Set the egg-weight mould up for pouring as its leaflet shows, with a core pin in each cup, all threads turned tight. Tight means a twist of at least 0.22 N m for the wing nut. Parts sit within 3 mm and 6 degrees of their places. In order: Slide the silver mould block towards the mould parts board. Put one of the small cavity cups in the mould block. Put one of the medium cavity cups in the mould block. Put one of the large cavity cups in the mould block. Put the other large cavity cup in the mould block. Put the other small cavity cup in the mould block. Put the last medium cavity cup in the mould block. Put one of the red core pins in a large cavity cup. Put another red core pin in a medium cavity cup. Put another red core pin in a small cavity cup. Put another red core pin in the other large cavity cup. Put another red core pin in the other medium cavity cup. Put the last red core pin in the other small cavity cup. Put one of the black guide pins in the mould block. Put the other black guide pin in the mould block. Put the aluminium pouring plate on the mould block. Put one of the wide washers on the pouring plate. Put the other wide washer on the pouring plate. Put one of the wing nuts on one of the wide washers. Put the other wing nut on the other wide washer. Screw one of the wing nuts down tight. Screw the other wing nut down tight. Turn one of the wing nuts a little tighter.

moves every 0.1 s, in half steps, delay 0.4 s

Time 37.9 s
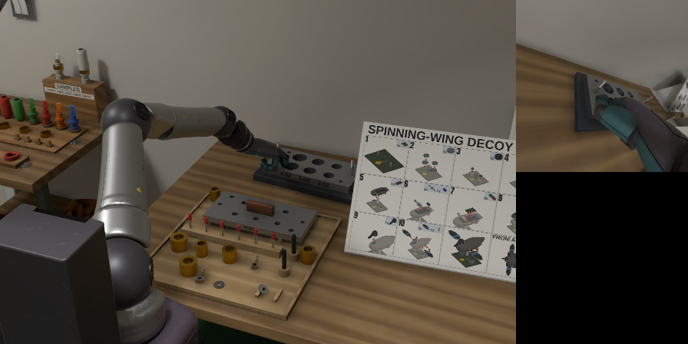C530 R501728647507600505587492549008t551587577i515612619m507607624r490540558l486533565e432646558

hold
hold
hold
hold
hold
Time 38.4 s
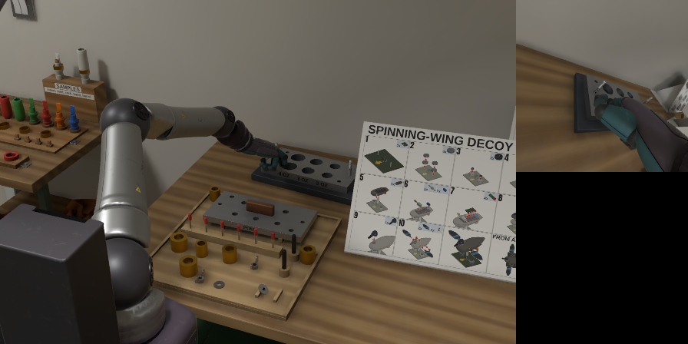C530 R501728648507600505586491550005t551587577i516609620m507605625r490540558l486533565e432646558

hold
hold
hold
hold
hold
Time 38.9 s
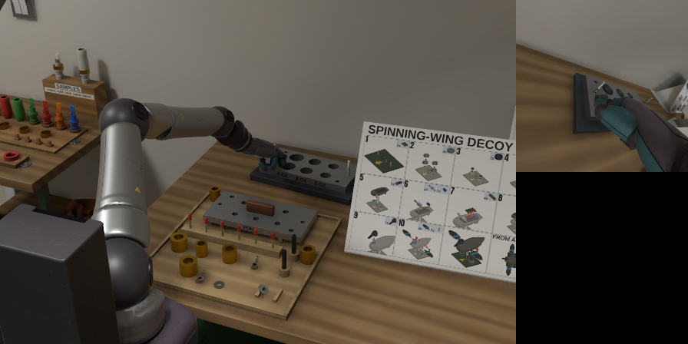C530 R500728648507600505586491550003t551587577i516607621m507603625r490540558l486533565e432646558

hold
hold
hold
hold
hold
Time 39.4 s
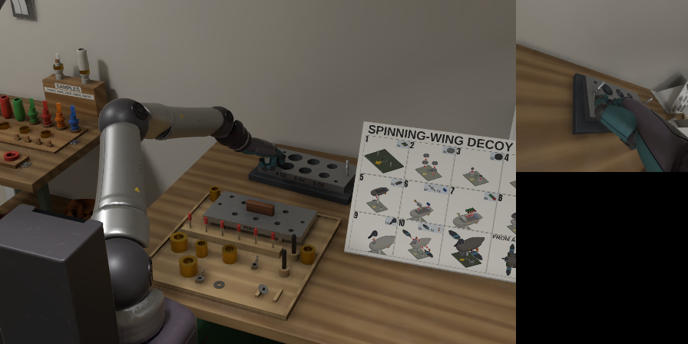C530 R500728648507600505586491550001t551587577i517606622m508601625r490540558l486533565e431646558

hold
hold
hold
hold
hold
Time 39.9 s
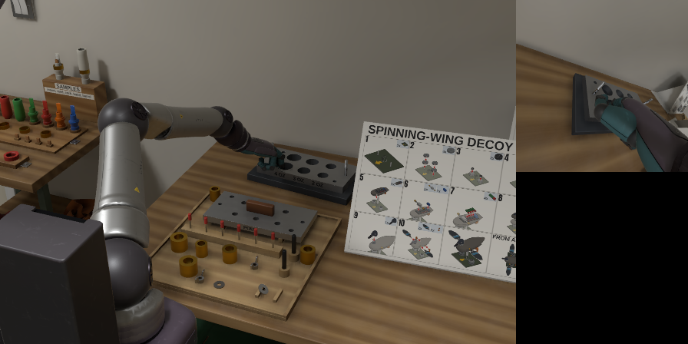C530 R500728648507600505586491551000t551587577i517604622m508599625r490540558l486533565e431646558

hold
hold
hold
hold
hold
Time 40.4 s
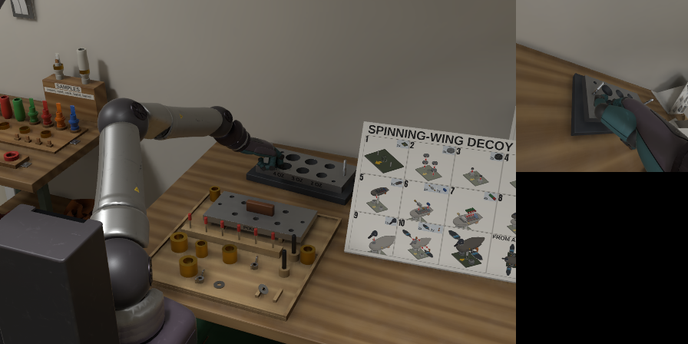C530 R499728648507600505586491551000t551587577i517602623m508598625r490540558l486533565e431646557

hold
hold
hold
hold
hold
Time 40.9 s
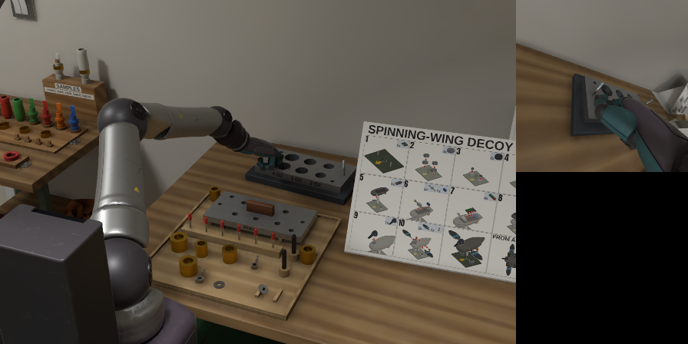C530 R499728648507600505585491551000t551587577i518601623m508597625r490540558l486533565e431646557

hold
hold
hold
hold
hold
